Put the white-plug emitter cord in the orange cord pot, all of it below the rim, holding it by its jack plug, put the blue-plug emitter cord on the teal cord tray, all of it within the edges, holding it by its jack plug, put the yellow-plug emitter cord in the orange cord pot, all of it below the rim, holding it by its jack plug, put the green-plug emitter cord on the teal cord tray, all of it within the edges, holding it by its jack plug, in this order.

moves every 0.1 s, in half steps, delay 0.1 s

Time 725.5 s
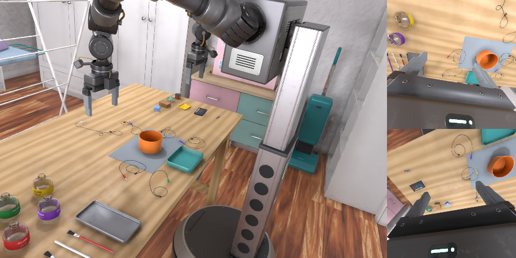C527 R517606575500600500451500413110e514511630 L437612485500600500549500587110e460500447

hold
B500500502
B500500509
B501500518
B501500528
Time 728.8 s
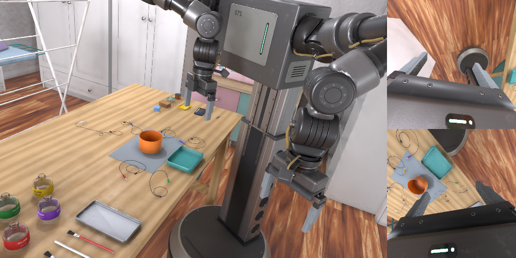C527 R518606489500600500559500419110e467511510 L568612380500600500441500581110e612500385

hold
hold
hold
hold
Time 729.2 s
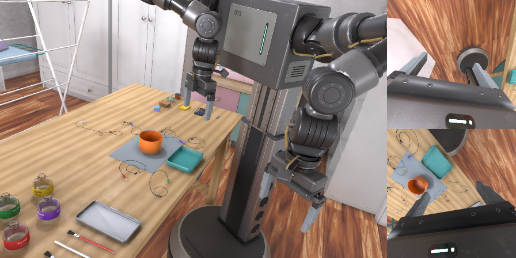C527 R518606489500600500559500419110e467511510 L568613380500600500441500581110e612500385

hold
R495502505500504500460
R485506510500510500460
R465512521500524500460
R440520535500542500460
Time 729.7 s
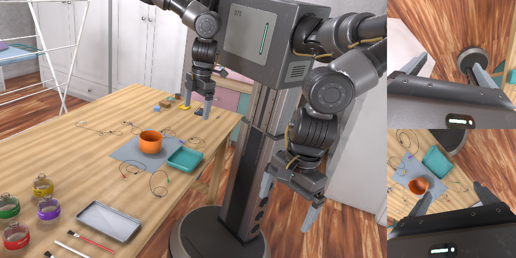C527 R517607490500600500557500418093e466511511 L568613380500600500441500581110e612500385

R412530552500560500460
R394538565500572500460
R385542570500578500472
R385540570500580500500
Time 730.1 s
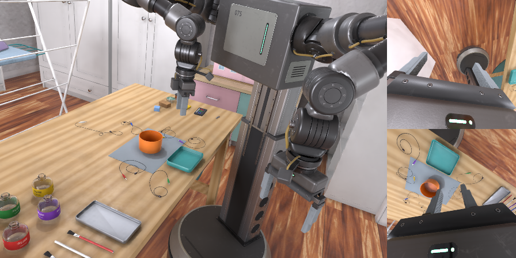C527 R502612499500600500523500403036e453517524 L568613380500600500441500581110e612500385

R385540570500582500500e431530629
R387540570500580500500e443526631
R385540570500582502500e454526632
R383540571500580502500e464526632
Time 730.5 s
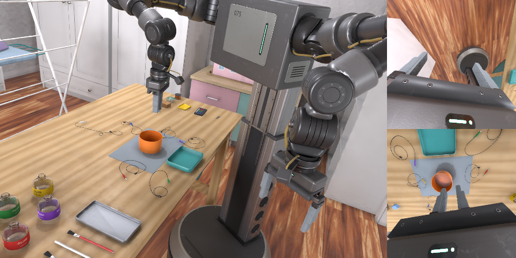C527 R479620513501600500468500405022e439523549 L568613380500600500441500581110e612500385

R383542571500582500500e475528629
R385542570500580500500e484524621
R387540570500580502500
R385540570500580502500
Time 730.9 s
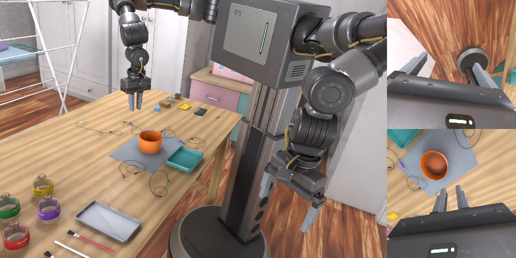C527 R456629527501600500423501436022e433528574 L568612380500600500441500581110e612500385

R384540568500582502500
R384540568500582500500
R383540571500582502500
R383542571498580502500
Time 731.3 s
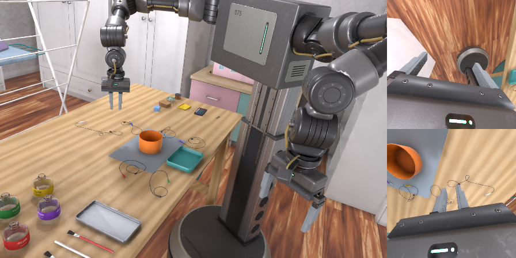C527 R434637541501600500401501487022e434534592 L568612380500600500441500581110e612500385

R384540568500580502500
R386540568500580500500
R390538564500576500500
R397538561500572502500
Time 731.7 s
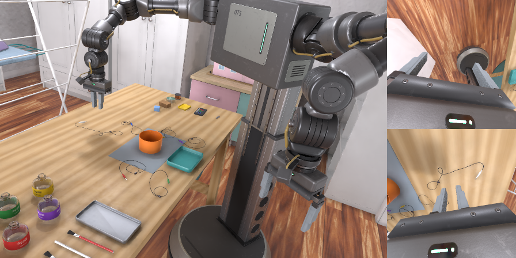C527 R411645555501600500409501541022e436540598 L568612380500600500441500581110e612500385

R416530548500558502500
R434522535500546502500
R460512520500528502500
R481506509500514502500
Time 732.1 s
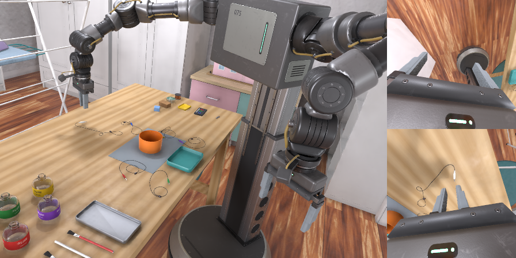C527 R393651566501600500434501575022e436547594 L567612380500600500441500581110e612500385

R494502503500504502500
hold
hold
hold
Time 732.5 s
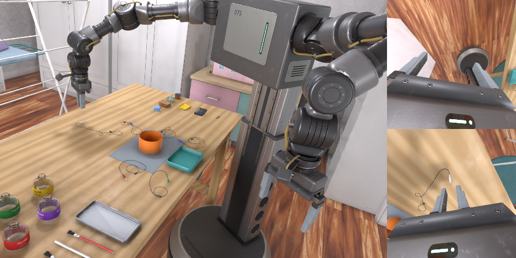C527 R391652567500600500439500579022e436548592 L568612380500600500441500581110e612500385

R500508500500504500500
R502520498500508500500
R506544497500514500500
R505562495500516500500
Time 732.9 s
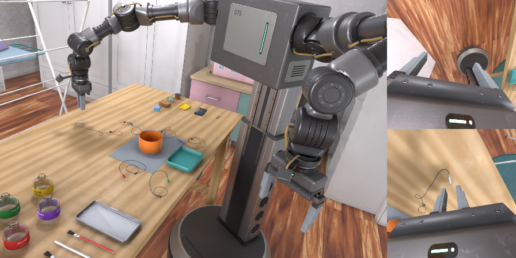C527 R391655567500600500442500581022e436549592 L568612380500600500441500581110e612500385

R506574499500516500500
R502570498500510500500
R502556500
R500542500
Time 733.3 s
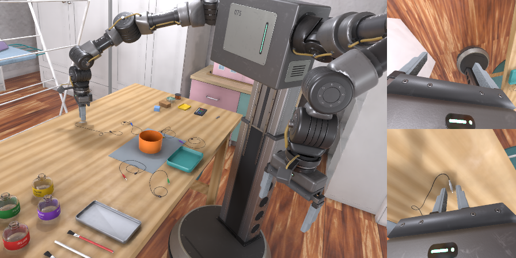C527 R392668567501600500449500586022e438560585 L568612380500600500441500581110e612500385

R500524502
R500514500
hold
hold
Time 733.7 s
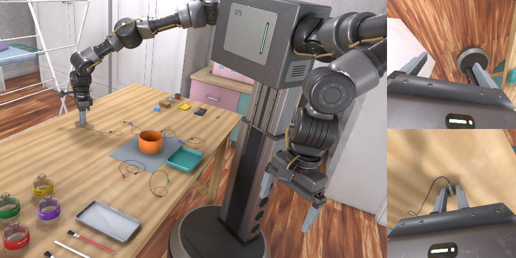C527 R392672567500600500450500586022e440565581 L568612380500600500441500581110e612500385

hold
R500506500500500500478
hold
hold
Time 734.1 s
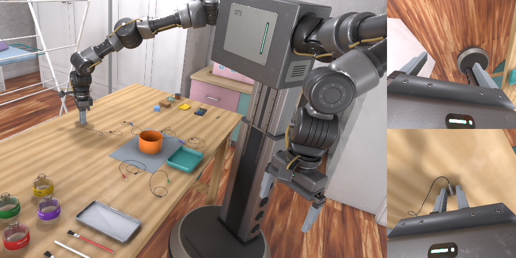C527 R392672567500600500450500586022e440565581 L568613380500600500441500581110e612500385

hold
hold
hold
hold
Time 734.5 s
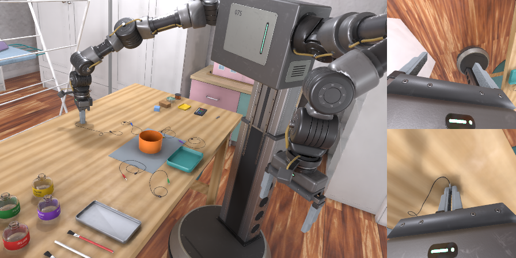C527 R392672567500600500450500586005e440565581 L568613380500600500441500581110e612500385

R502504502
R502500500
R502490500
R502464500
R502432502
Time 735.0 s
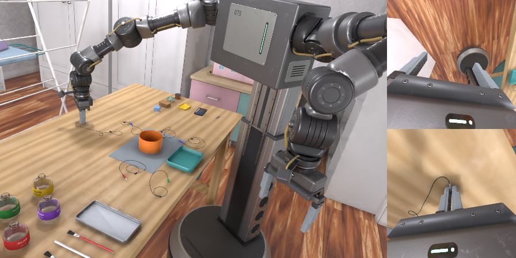C527 R392671567500600500449500586005e440564582 L567613380500600500441500581110e612500385

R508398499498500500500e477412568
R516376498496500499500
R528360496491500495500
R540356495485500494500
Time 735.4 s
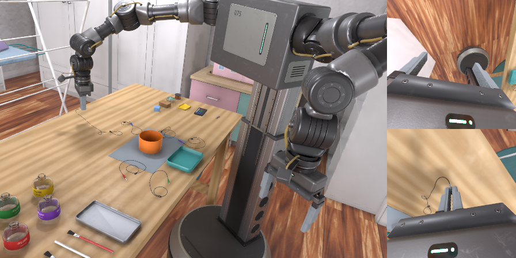C527 R394651566499600498450501586006e436549595 L568612380500600500441500581110e612500385

R551352491479500491500
R561350490472500490500
R569352486470500488500
R571352486468500488500
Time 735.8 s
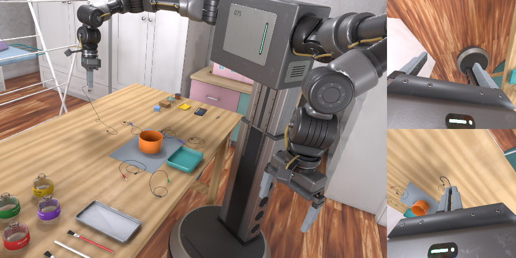C527 R404622564504599483450516585005e440533615 L568612380500600500441500581110e612500385

R571348484468500488500
R571348484466500489500e549466578
R572350480468498488500e543472565
R573352472468498488500e537480551
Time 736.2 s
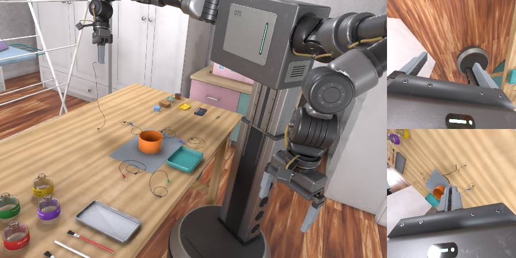C527 R417593561509592462452537579005e449526632 L568612380500600500441500581110e612500385

R571358460472498490500e527478535
R568372448475500491500e516480514
R564398435483498492500e500478500
R560422425487498494500e487482482
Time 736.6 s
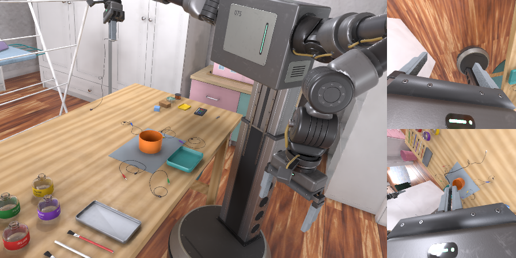C527 R431566553513583447454553571005e455522640 L568612380500600500441500581110e612500385

R555452416e477476465
R552476412
R550492410
R550498412
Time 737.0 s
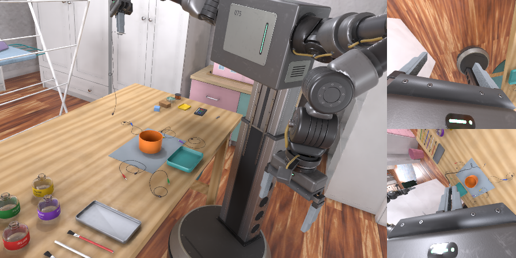C527 R442558537516581444454556569005e451517634 L568612380500600500441500581110e612500385

R547500417
R544498423
R539498434
R531500445
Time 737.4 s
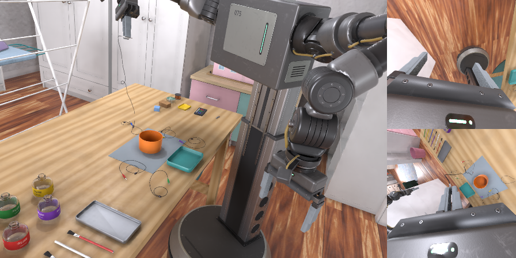C527 R450558522516581444454556569005e445514622 L568612380500600500441500581110e612500385

R523500461
R517500473
R510500486
R503500494
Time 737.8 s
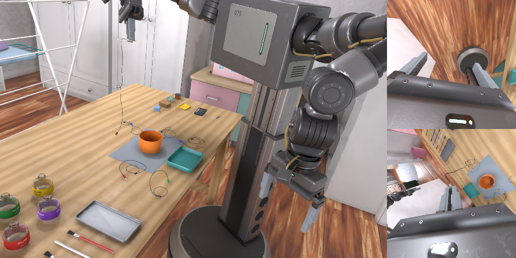C527 R455558514516581444454557569005e441512614 L568613380500600500441500581110e612500385

R500498498
hold
hold
hold
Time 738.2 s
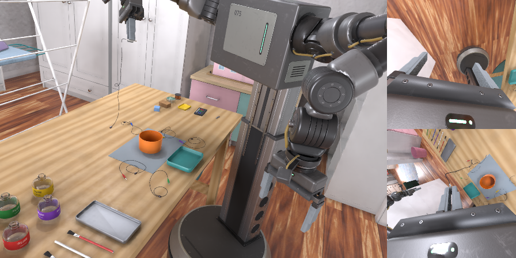C527 R455557513516581444454557568005e441512613 L568612380500600500441500581110e612500385

hold
hold
B496500500
B484500500
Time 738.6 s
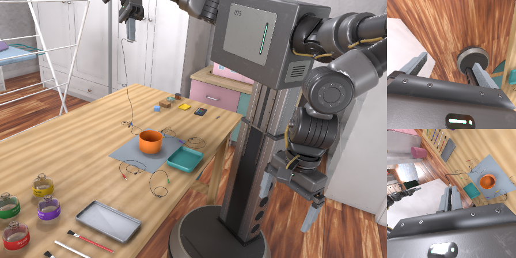C527 R455557513516581444454557568005e441512613 L568612380500600500441500581110e612500385

B468500500
B455500500
B446500500
B444500500
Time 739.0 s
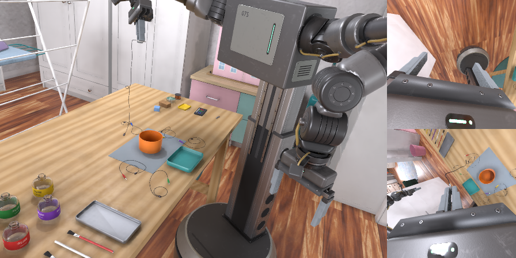C527 R465558520516581444454557569005e450512619 L578613388500600500441500581110e621500392

B449500499
B460500499
B476500500
hold
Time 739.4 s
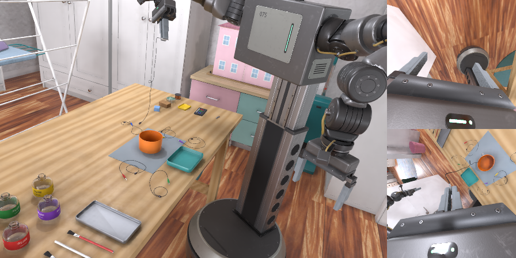C527 R483557533515581443454557568005e467512632 L595612400500600500441500581110e638500404

hold
hold
hold
hold
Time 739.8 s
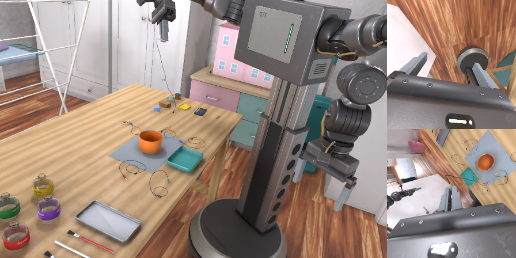C527 R482558532516581444454557569005e469512633 L594613400500600500441500581110e640500405

hold
hold
hold
hold
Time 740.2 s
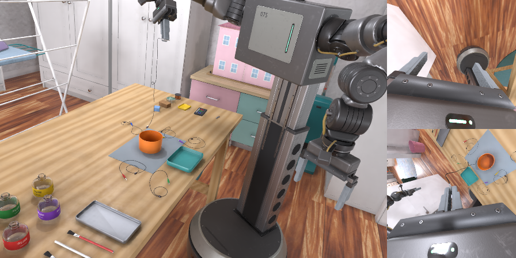C527 R483557533516581443454557568005e469512633 L595612400500600500441500581110e639500405

hold
hold
hold
hold
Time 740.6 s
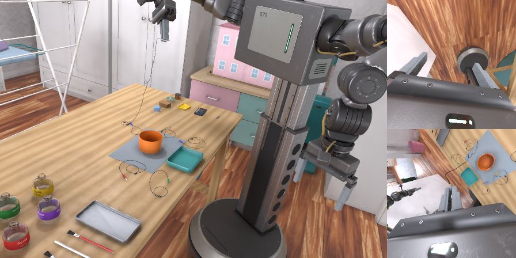C527 R483557533516581444454557568005e469512633 L595612400500600500441500581110e639500405

hold
hold
hold
hold
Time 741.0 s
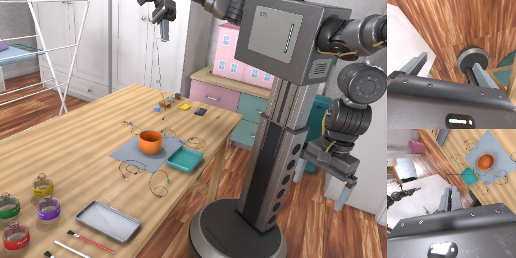C527 R482557533516581444454557569005e469512633 L595613400500600500441500581110e639500405

hold
hold
hold
hold
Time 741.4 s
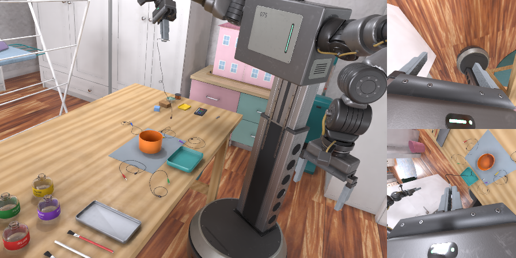C527 R483557533516581444454557568005e469512633 L595612400500600500441500581110e639500405

hold
hold
hold
hold
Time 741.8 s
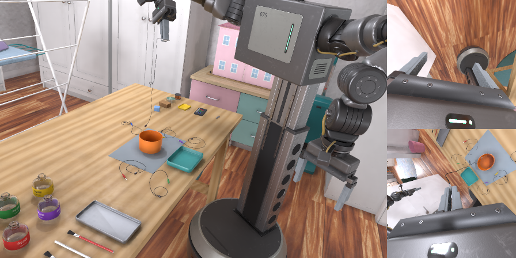C527 R483557533516581444454557568005e469512633 L595612400500600500441500581110e639500405

hold
hold
hold
hold
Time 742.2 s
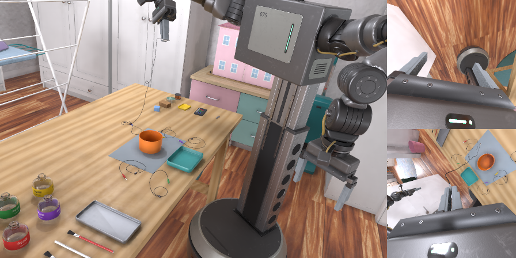C527 R482557533516581444454557568005e469512633 L595612400500600500441500581110e639500405

hold
hold
hold
hold
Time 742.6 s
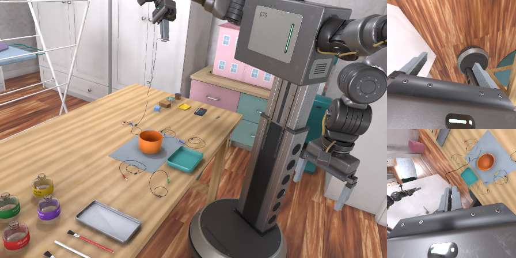C527 R482557533516581444454557568005e469512633 L595612400500600500441500581110e639500405

hold
hold
hold
hold
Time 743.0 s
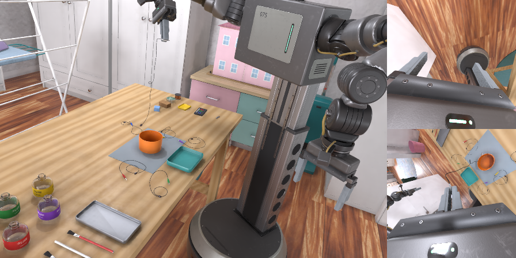C527 R482557533516581444454557568005e469512633 L595612400500600500441500581110e639500405

hold
hold
hold
hold
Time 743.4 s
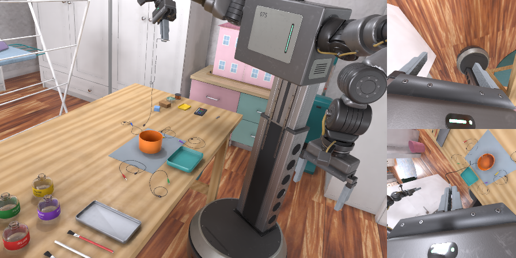C527 R482557533516581444454557568005e469512633 L595612400500600500441500581110e639500405

hold
hold
hold
hold
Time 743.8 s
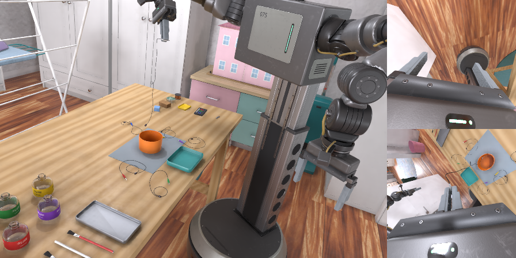C527 R482557533516581444454557568005e469512633 L595612400500600500441500581110e639500405

hold
hold
hold
hold
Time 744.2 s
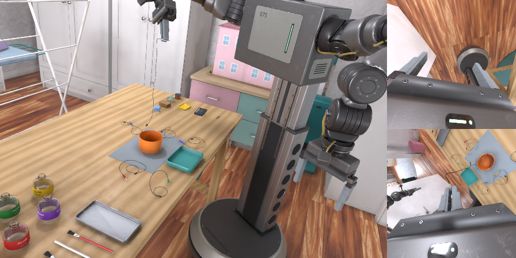C527 R482557533516581444454557568005e469512633 L595612400500600500441500581110e639500405

hold
hold
hold
hold
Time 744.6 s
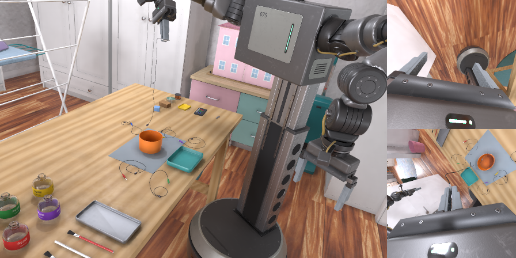C527 R482557533516581444454557568005e469512633 L595612400500600500441500581110e639500405

hold
hold
hold
hold
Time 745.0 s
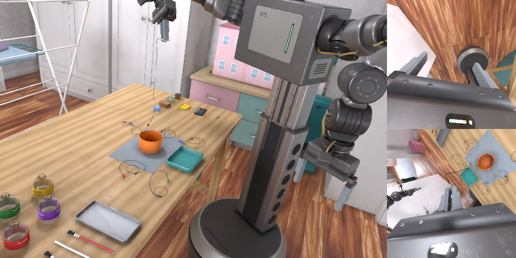C527 R482557533516581444454557568005e469512633 L595612400500600500441500581110e639500405

hold
hold
hold
hold
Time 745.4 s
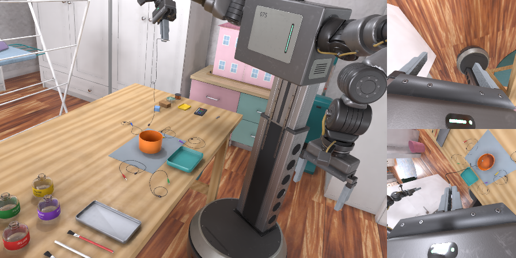C527 R482557533516581444454557568005e469512633 L595612400500600500441500581110e639500405

hold
hold
hold
hold
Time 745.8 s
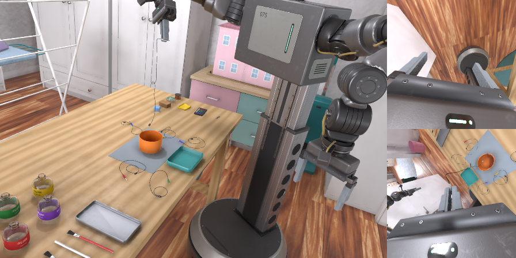C527 R482557533516581444454557568005e469512633 L595612400500600500441500581110e639500405

hold
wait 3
R500500498
R501502496
R501506494
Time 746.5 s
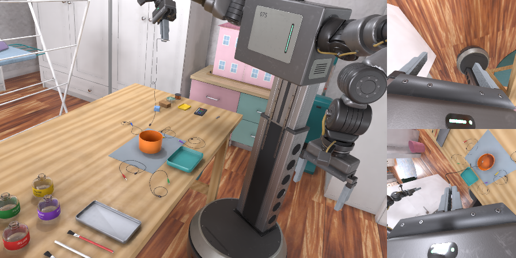C527 R482557533516581444454557568005e468512633 L595612400500600500441500581110e639500405

R501516492502500500500
R501528492502500502500
R501544492504500501500
R501556492506500503500
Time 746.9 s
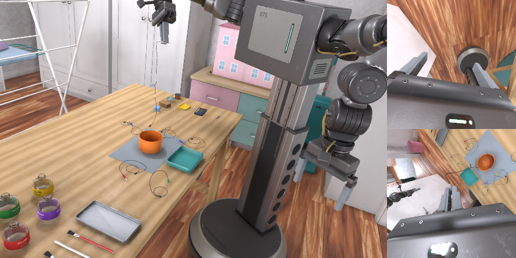C527 R483560531516582444454556569005e468513631 L595612400500600500441500581110e639500405

R503568494510500503500
R506576497513500504500
R508578501515500506500
R511578505517500506500
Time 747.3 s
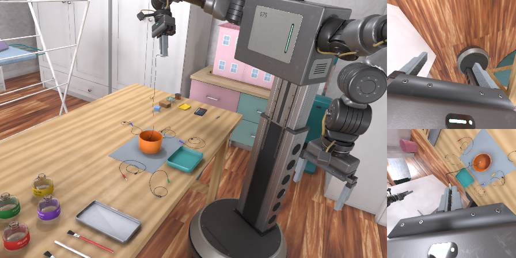C527 R483573530514585450453551572005e465517626 L595612400500600500441500581110e639500405

R512576511519498505500e489514461
R512578516519498505500e491514463
R511578521519500507500
R507578523519500507500
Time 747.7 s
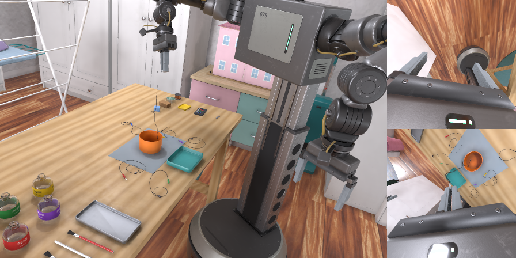C527 R485589532511591460451540577005e463521618 L595612400500600500441500581110e639500405

R503576522521500507500
R499574518521500505500
R495566511519500505500
R493558505515500504500
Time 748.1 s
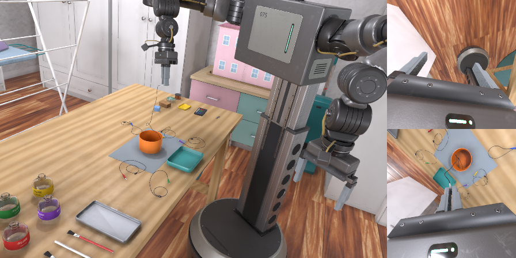C527 R486604536507596473449527582005e461526610 L595612400500600500441500581110e639500405

R492544501511500505500
R494532499508500503500
R496516499
hold
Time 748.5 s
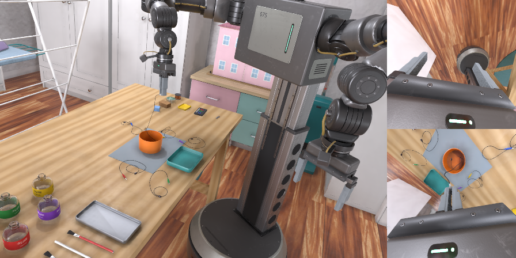C527 R485613536505598482449518584005e461531604 L595613400500600500441500581110e639500405

hold
hold
hold
hold
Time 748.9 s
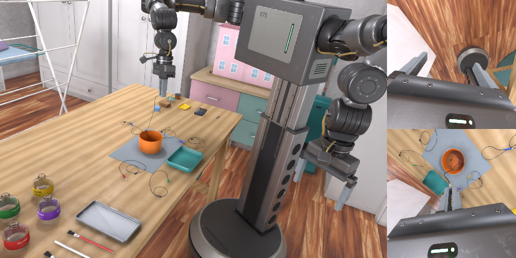C527 R485614536505598482449518584005e461531603 L595612400500600500441500581110e639500405

hold
hold
hold
hold
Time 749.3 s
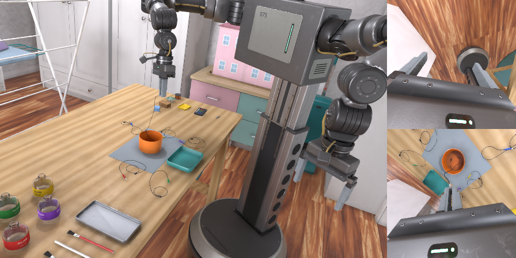C527 R484614536505598482449518584005e461531603 L595612400500600500441500581110e639500405

hold
hold
hold
hold
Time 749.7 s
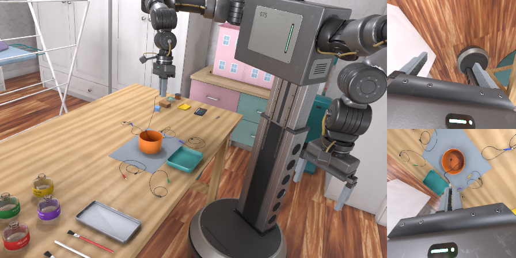C527 R484614536505598482449518584005e461531603 L595612400500600500441500581110e639500405

hold
hold
R500502498
R499506494
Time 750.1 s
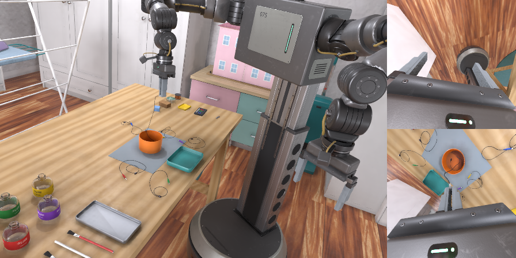C527 R484614536505598482449518584005e461531603 L595612400500600500441500581110e639500405

R500514486502500500500
R503526479504502501500
R507540475506504501500
R508554473508504503500e504522441
